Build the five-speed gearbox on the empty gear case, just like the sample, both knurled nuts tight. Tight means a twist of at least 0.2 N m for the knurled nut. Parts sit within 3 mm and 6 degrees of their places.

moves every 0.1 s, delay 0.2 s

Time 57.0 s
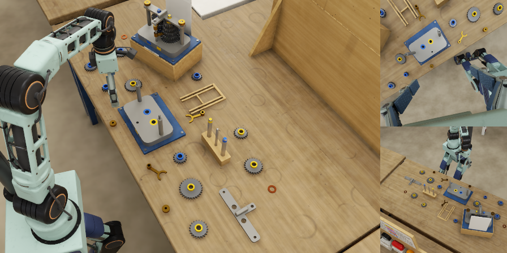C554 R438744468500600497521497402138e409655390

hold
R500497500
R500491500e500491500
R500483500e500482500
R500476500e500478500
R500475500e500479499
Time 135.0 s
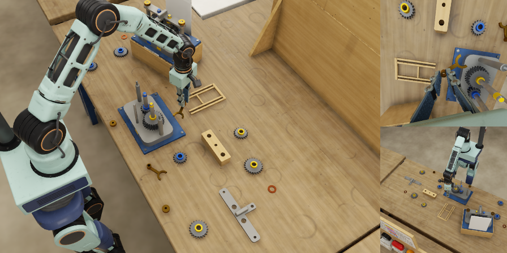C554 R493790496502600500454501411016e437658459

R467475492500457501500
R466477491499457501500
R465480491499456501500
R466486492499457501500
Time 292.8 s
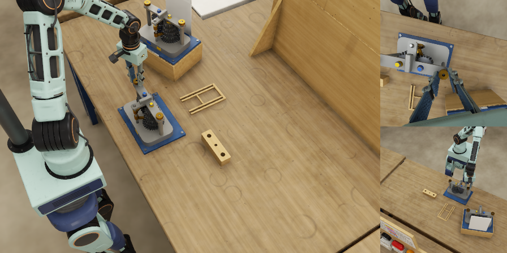C554 R450780513500600501416500555026e406651464

hold
hold
R500500500
R500500500500496500500
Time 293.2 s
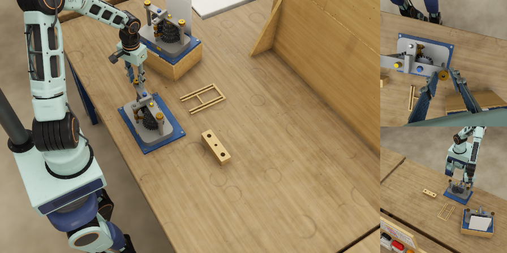C554 R449781513500600500416500555037e405651465

R500500500500476500500
R500500500500453501500
R500500500500443501500
R500500500501442501500
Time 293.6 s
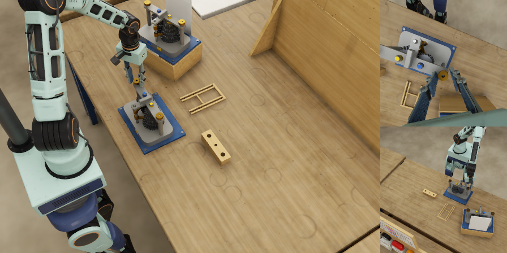C554 R449781512500600500402500521037e409650464

R500500500501441501500
R500500500501442500500
R500499500501442500500
R500499500500441501500
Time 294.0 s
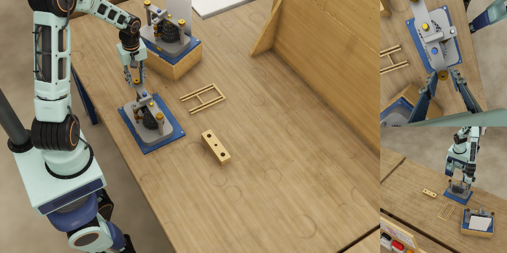C554 R449781513500600500421500438037e416648460

R501500500500441501500
R501500500500441500500
R500500499500441500500
R499499500500442501500
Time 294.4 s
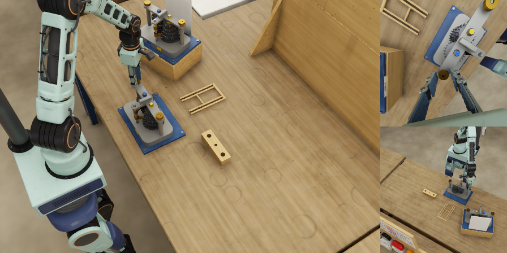C554 R450780513500600500499500400037e423647458

R500500500500440501500
R500500500501441501500
R500500500501442501500
R500499500500441501500
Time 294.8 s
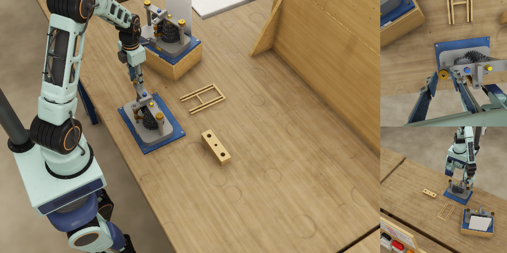C554 R449780512500600500583500444037e430647455

R500500500500440500500
R500500500500442500500
R500500500500442501500
R501500500500441501500
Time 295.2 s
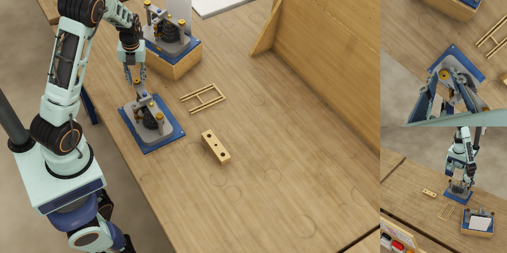C554 R449780513500600500598500519037e436648452

R501500500501440501500
R500500500501440501500
R500500500500442500500
R500499500500441500500
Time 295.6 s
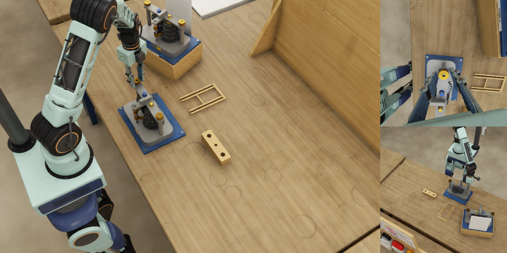C554 R450780512500600500536500593037e444650449

R500499500500442500500
R500500500500442501500
R500500500500441501500
R500500500501441501500
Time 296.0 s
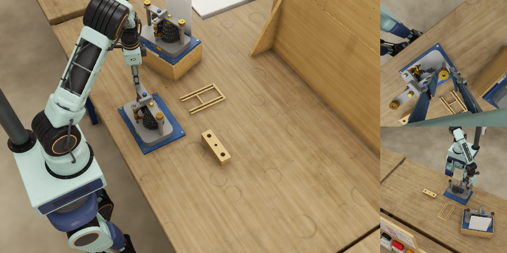C554 R449780513500600500461500592037e452653446

R500500500501441501500
R500500500500445500500
R500500500500466500500
R500500500500488500500
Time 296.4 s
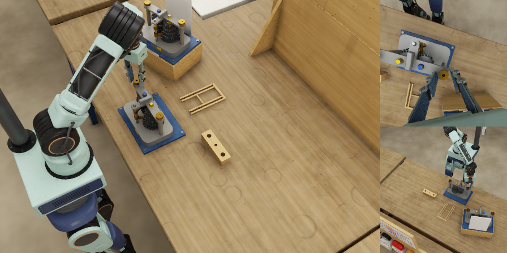C554 R450780513500600500404500529037e461658443

hold
hold
R500500500500501500463
hold
hold
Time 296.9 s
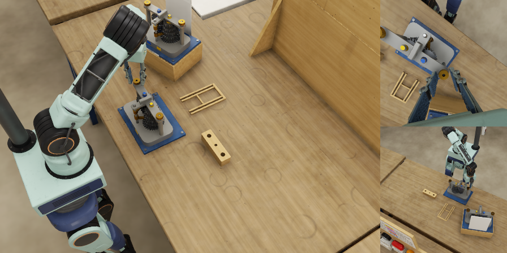C554 R450780513500600500402500519037e462658442

hold
hold
hold
R500501500500504500500
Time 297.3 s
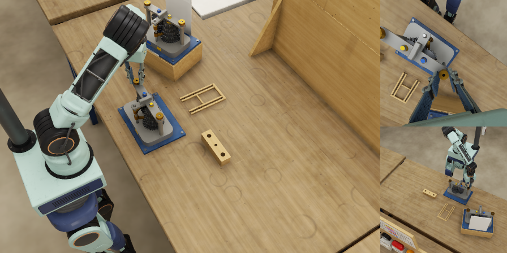C554 R449779513500600500402500519026e462658442

R500501500500524500500
R500501500500547500500
R500501500500558500500
R500501500500559500500
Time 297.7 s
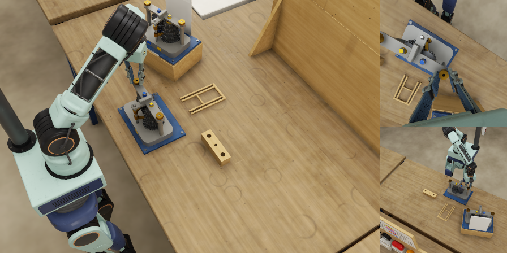C554 R449779513500600500410500543026e458656444

R500501500500559499500
R500501500499558499500
R500501500499559500500
R500501500499560500500
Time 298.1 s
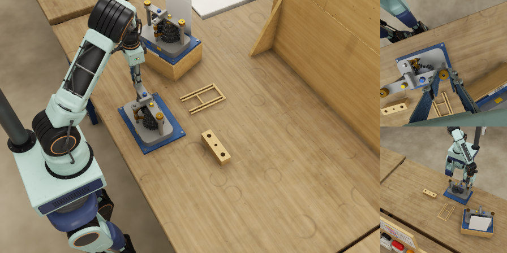C554 R449779513500600501476499597026e450652447

R500501499499559499500
R500501499499559499500
R500501499499559500500
R500501499499559500500
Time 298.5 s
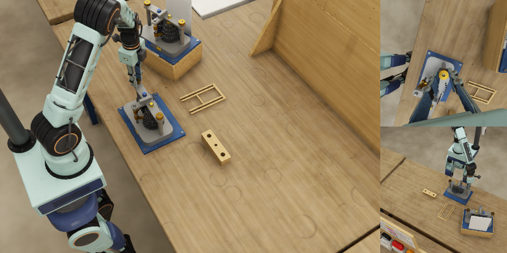C554 R449779513500600501561499579026e441649449

R500501499498558500500
R500501499498559500500
R500501499499559500500
R500501499499558500500
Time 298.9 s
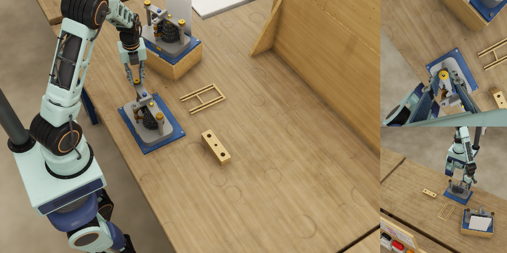C554 R450780513500600500600500503026e434648452

R500501499499559500500
R499501499499560499500
R499501499499559499500
R499501499499559500500
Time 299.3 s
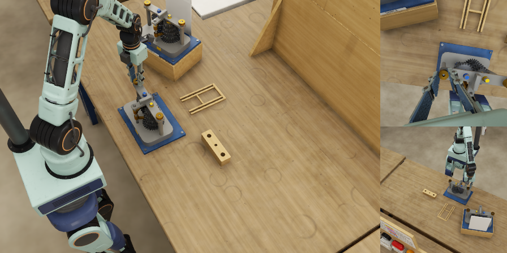C554 R450780513500600501565501424026e428647455

R499501499499559500500
R499501499499559500500
R499501500499558500500
R499501500498559500500
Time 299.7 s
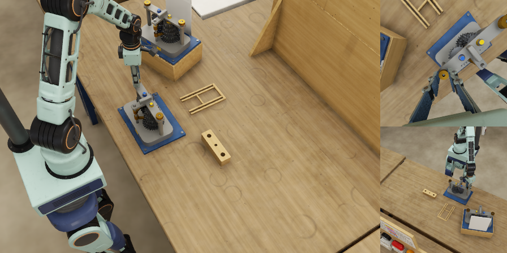C554 R450780513500600501482501402026e421647457

R499501500498559500500
R500501500499559500500
R500501500499559500500
R500501500499558500500
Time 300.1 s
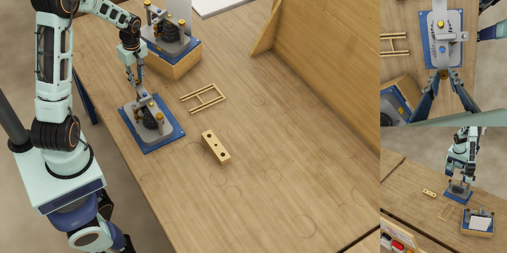C554 R450780512500600501407500462026e414648460

R500501500499559500500
R500501500499555500500e475510513
R500501501499535500500
hold
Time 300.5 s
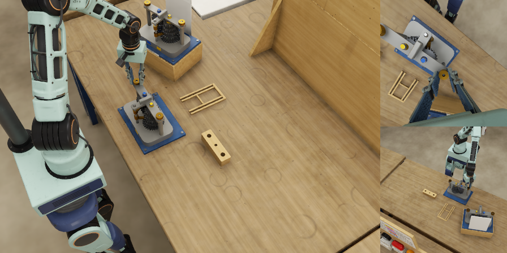C554 R450780512500600501411499545026e406651464

hold
R501501500500500500500
R501501500500500500511
hold
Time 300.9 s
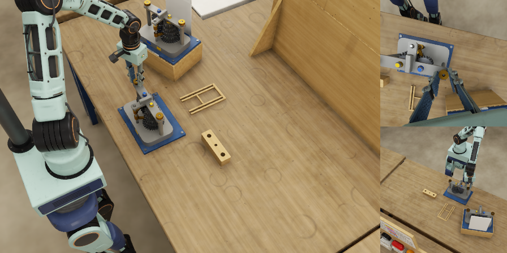C554 R450780512500600500416500555026e404651465

hold
hold
R500500500500496500500
R500500500500475500500
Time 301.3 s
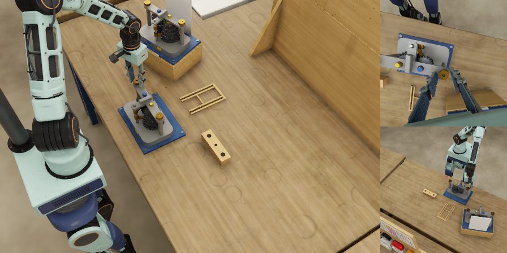C554 R450780512500600500416500555037e404652466

R500500500500453500500
R500500500501443500500
R500500500501440501500
R500499500500441501500
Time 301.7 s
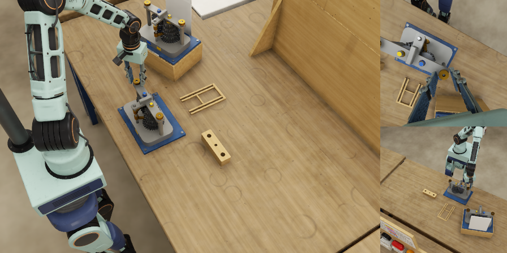C554 R450780513500600500401500511037e409650463

R500500500500442500500
R499500500501441500500
R500500500501441501500
R500500500500441501500
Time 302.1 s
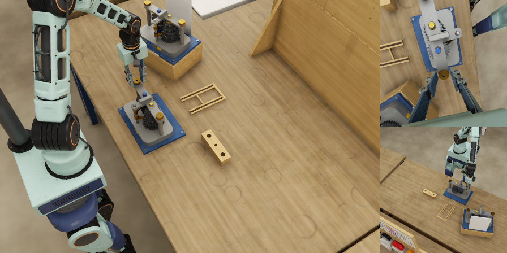C554 R450780513500600500429500430037e416648460

R500500500500441501500
R500500500501441500500
R500500500501441500500
R500500500500440501500
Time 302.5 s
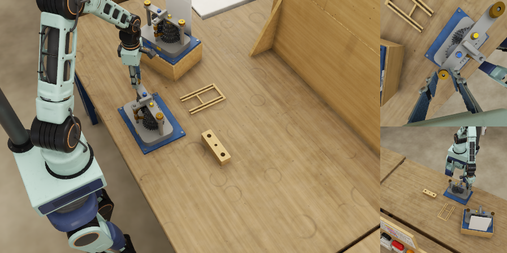C554 R450780513500600500509500400037e423647457

R500500500500441501500
R500500500500441501500
R500500500500441500500
R500500500500440500500
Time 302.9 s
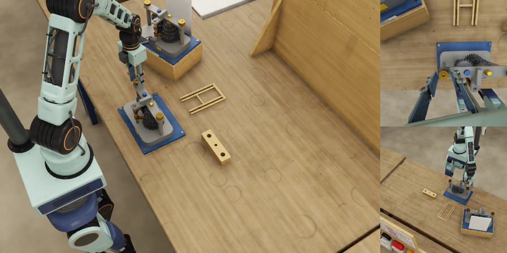C554 R450780513500600500583500444037e430647454

R500500499500440501500
R500500499500442501500
R500500500501442501500
R499500501501441501500
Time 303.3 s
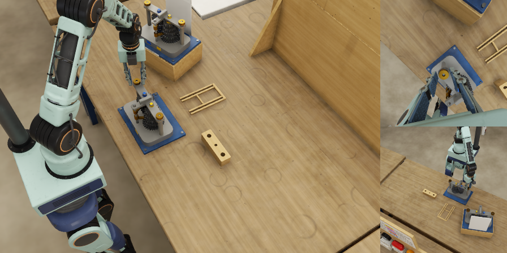C554 R450780512500600500595500530037e437648452

R500500500500440500500
R500500500500441500500
R500500500500442501500
R501500500501442501500
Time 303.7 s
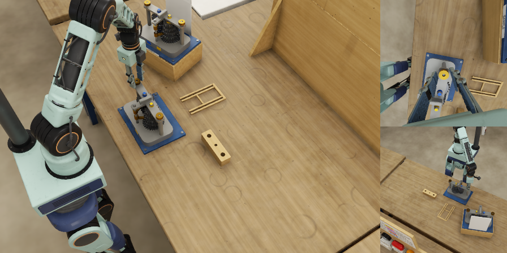C554 R449780512500600500536500593037e444650449

R500501500501441501500e516506494
R500500500500441500500
R500500500500441500500
R500500500500442501500
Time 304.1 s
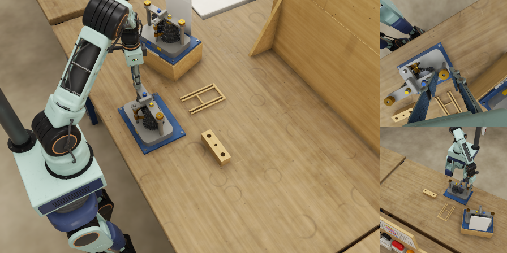C554 R449780513500600500441500581037e452653446

R500500500500446501500
R500500501501466500500
R500501500501488500500
hold
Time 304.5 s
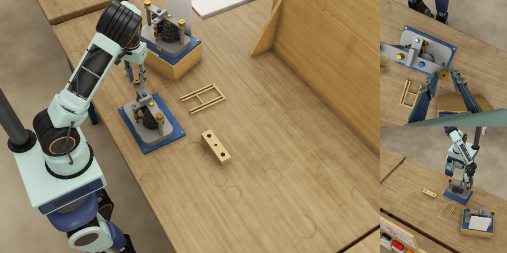C554 R450780513500600500403500523037e459657443

R500500500
R500500500499500500463
hold
hold
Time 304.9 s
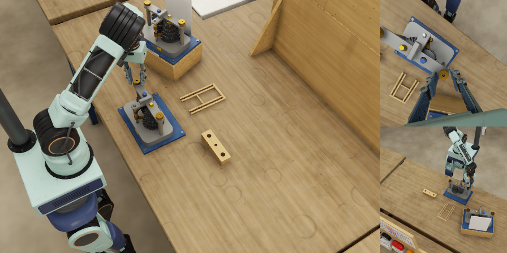C554 R450780513500600500402500519037e459657443

hold
hold
hold
R500500500500505500500
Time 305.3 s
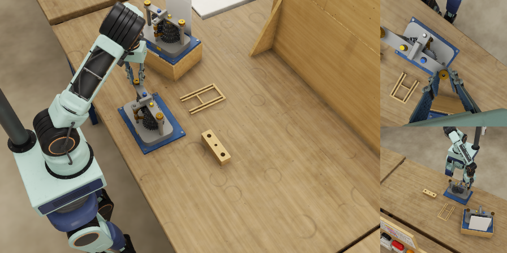C554 R450780513500600500402500519026e459657444

R500500500500525500500
R500500500500547500500
R500500500500557499500
R500500500500559499500
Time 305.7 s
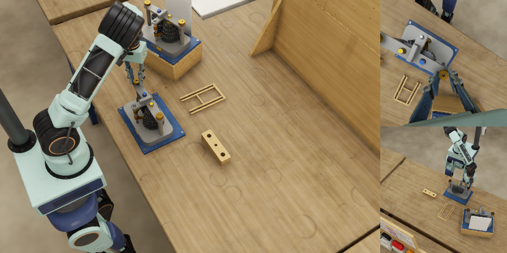C554 R450780513499600500415500552026e456655445

R500500500500560499500
R500500500499560499500
R500500500499559499500
R500500500499558499500
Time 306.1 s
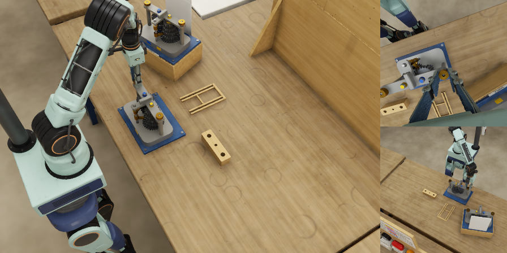C554 R450780513499600501488499599026e447651448

R500500499499560500500
R500500499499559500500
R500500499499559500500
R500500499499560500500
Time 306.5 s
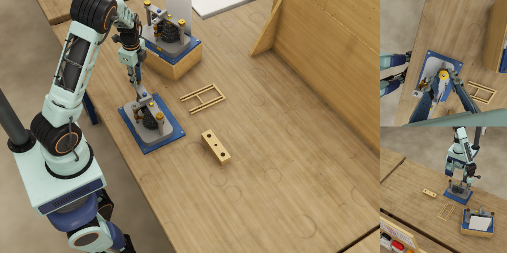C554 R450780513500600501560499580026e440648450

R500500499498559500500
R500500499498558500500
R500500499499558500500
R500500499499558500500
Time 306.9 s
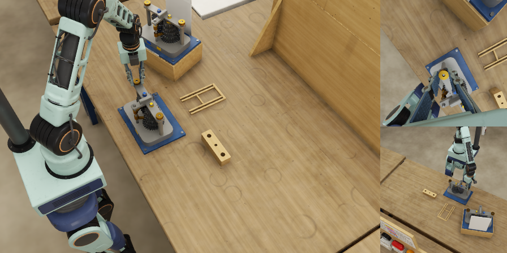C554 R450780513500600500600500502026e433647453

R500500499499559500500
R500500499499559499500
R500500499499560499500
R499500499499560499500
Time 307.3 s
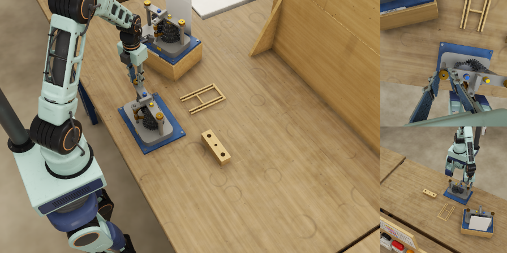C554 R450780513499600501566501425026e426647456

R499500499499559499500
R500500500499559500500
R500500500499559500500
R500500500499558500500
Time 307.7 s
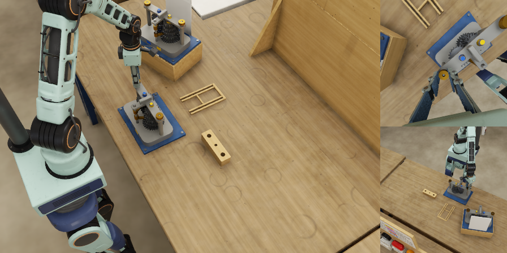C554 R450780513500600501482501402026e420647459

R500500500498559500500
R500500500498559500500
R500500500499560500500
R500500500499560500500
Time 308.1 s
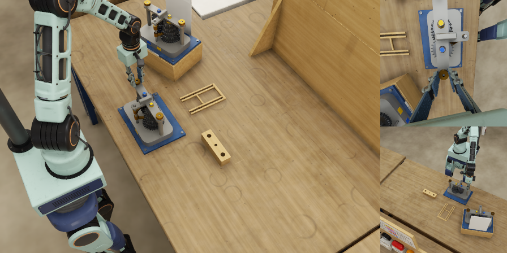C554 R450780513500600500413500451026e413649462

R500500500499559499500
R500500500499554499500e477509511
R500500500500535499500
hold
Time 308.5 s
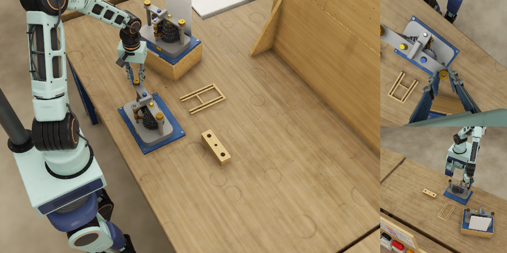C554 R450780513499600500407499537026e405652466

hold
hold
R500500500499500500511
hold
